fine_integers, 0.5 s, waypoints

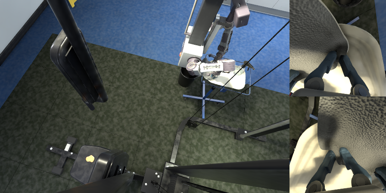R 295 -72 134, 6 7 -100, -73 68 0, 8. L 291 61 134, 7 -6 -100, 68 73 0, 6. Base. Camera -171 -1065 1526, -8 39 -92, 96 27 3
29471,-7225,13398,-12251,28032,551,767,29088,6072,13365,11150,28442,-499,587,0,0,0

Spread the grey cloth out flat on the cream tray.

29217,-7161,13127,-12246,28053,559,562,28832,5967,13143,11142,28458,-482,628,-16,-7,0
